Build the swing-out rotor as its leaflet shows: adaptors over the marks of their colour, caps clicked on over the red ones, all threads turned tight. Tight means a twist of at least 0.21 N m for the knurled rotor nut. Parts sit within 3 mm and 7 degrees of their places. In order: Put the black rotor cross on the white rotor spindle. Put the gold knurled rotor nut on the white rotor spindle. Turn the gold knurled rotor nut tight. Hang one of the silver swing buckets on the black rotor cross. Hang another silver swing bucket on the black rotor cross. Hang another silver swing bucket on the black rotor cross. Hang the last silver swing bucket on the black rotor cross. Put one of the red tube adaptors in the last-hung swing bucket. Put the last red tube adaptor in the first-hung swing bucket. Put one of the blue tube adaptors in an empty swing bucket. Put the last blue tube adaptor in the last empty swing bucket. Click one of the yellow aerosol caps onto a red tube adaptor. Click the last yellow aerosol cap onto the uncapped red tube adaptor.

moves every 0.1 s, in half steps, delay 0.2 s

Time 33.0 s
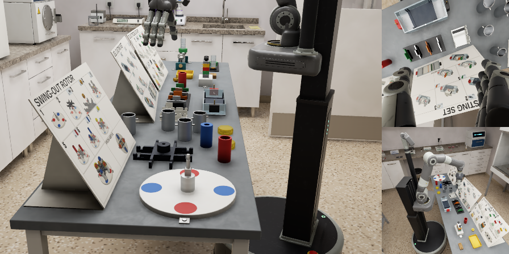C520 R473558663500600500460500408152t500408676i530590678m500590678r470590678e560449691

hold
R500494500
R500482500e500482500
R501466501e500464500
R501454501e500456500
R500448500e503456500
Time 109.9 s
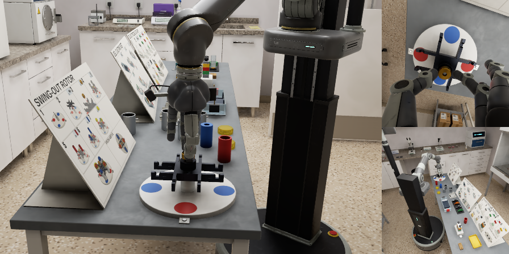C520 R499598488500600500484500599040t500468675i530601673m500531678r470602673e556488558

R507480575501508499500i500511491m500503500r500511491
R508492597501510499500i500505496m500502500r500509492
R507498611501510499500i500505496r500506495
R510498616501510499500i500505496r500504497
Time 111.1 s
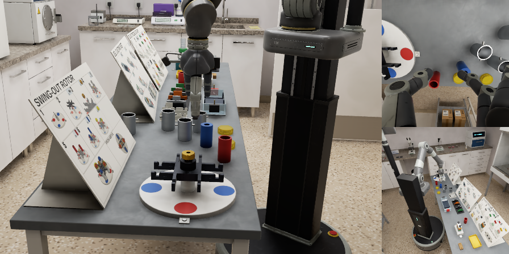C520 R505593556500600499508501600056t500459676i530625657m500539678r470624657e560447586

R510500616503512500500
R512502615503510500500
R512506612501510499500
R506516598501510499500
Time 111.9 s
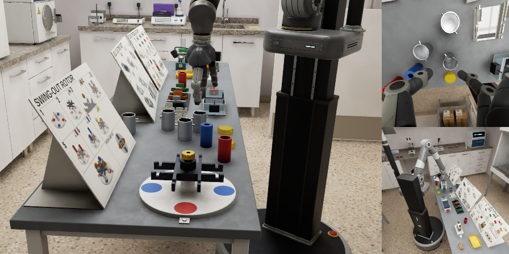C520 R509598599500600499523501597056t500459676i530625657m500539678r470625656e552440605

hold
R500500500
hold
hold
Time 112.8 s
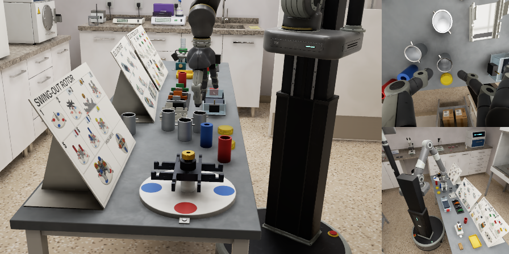C520 R509600601501600500523500597056t500459676i530625657m500539678r470625656e550442605

R499538501
R497536500
R499530501t500504500m500496500
R500520500t500505500m500495500
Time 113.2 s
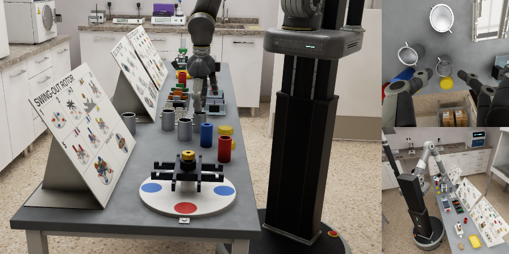C520 R509608601501600500523499597056t500459676i530625657m500539678r470625656e543447603

R500510500t500505500m500495500
Rt500505500m500495500
Rt500501500m500495500
Rt500499500m500495500
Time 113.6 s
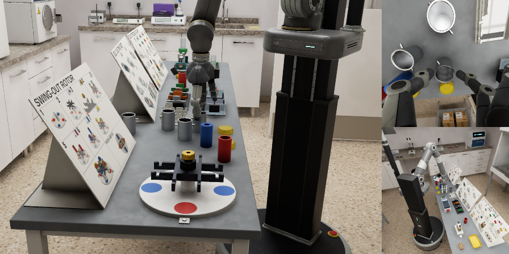C520 R508612601501600500523500597047t500463676i530625657m500534678r470625656e540449603

Rt500506499i500499501m500491498r500498501
Rt500520495i500494505m500474491r500493506
Rt500531489i500493506m500459481r500493506
Rt500533487i500493506m500455478r500492506
R500492500t500533487i500492506m500453477r500492506e504492507
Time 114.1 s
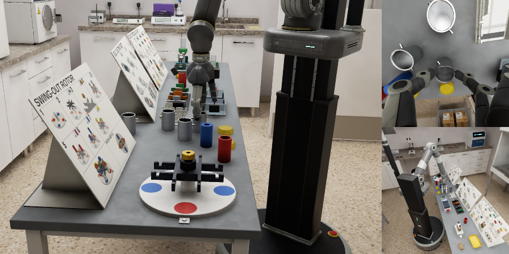C520 R508612601501600500523500597041t500466676i530620661m500530678r470620661e540449603

R500480500i500492506r500492506
R501460501i500492506r500492505
R501442499i500492505r500492505
R497424491500492500500i500492505r500492505
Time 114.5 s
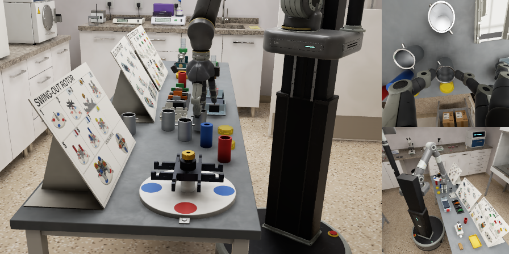C520 R509607601501600500523500597040t500467675i530611668m500530678r470610668e544446605

R492412486500480500500r500492505
R487404474500462500500i500494503r500492504
R480406461500446500500
R475412450501432499500i500496502r500495502
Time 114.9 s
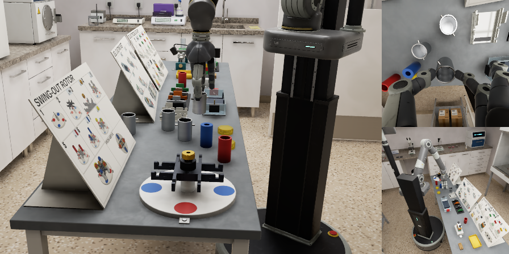C520 R507589598500600499507501600040t500467675i530603673m500530678r470600674e558436609

R472422444501424499500i500496502r500497502
R475440447501430499500
R479460457500442500500
R485480470500460500500i500497501r500499500
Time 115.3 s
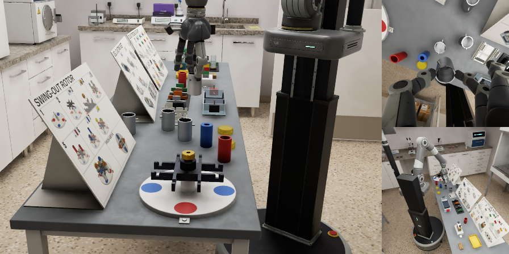C520 R502572587500600500456500590040t500467675i530598675m500530678r470596676e565431613

R492492483500476500500
R496498493
R499498499499498499500
hold
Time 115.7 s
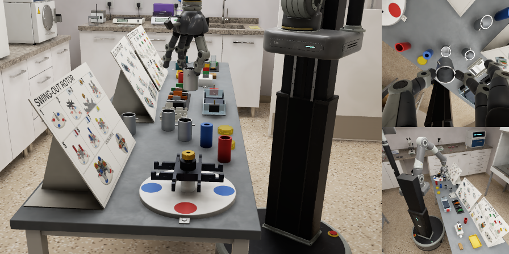C520 R500569582500600501438499578040t500467675i530595676m500530678r470594676e564432613

hold
B499500499
B491500489
B476501472
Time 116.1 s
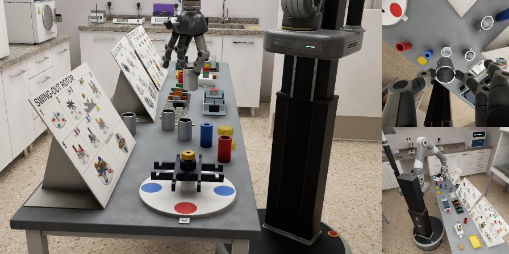C520 R500569582500600500438500578040t500467675i530595676m500530678r470595676e564432613

R501498507 B461502455
B453502446
B452502446
R500500497 B459502453
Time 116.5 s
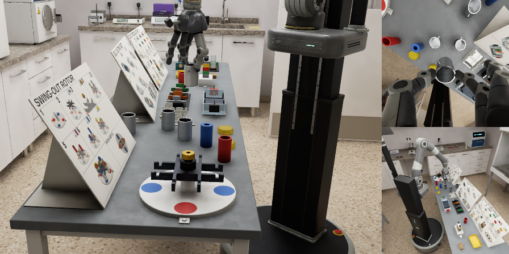C520 R502569608501600500447500585040t500467675i530595676m500530678r470595676e569432630

B473501468
R497500497 B487500489
R497500491 B488500510
B477500529
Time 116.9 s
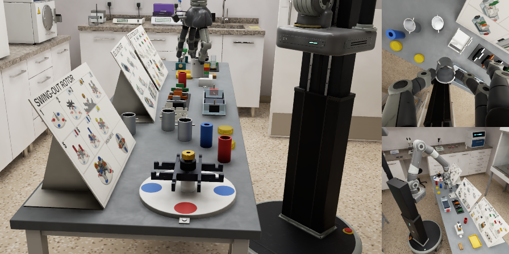C520 R506569628500600499456501590040t500467675i530595676m500530678r470595676e575432644

R507496502 B462499545
R508494506 B451498557
R504498502 B446497562
B447497560
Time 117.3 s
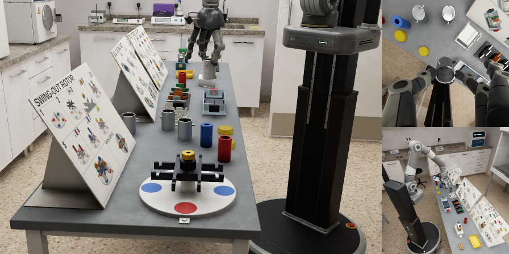C520 R523569624501600500445500584040t500467675i530595676m500530678r470595676e590432648

B453498553
B463499541
B477499525
B495500512
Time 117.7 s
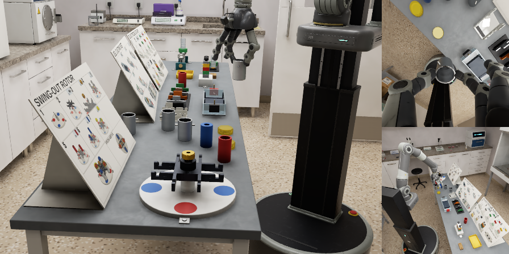C520 R548569623500600500433500574040t500467675i530595676m500530678r470595676e609432657

R494502497 B512500514
B528500529
B541501545
R502500493 B550502557
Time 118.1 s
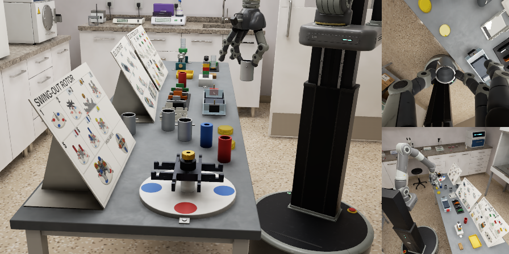C520 R550569614500600500428501570040t500467675i530595676m500530678r470595676e610432652

R502500493501498501500 B554503562
R501500499 B552503560
B545502550
B534501536
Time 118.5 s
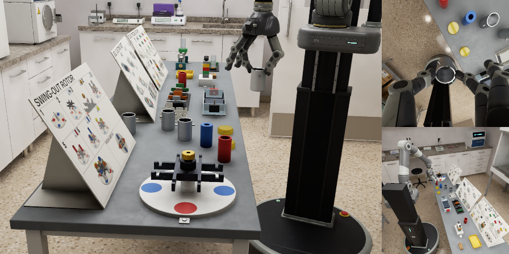C520 R557569576500600500416500555040t500467675i530595676m500530678r470595676e610432625

B519500521
R500498506 B509500504
R500496508 B512500486
R497498503 B524499470
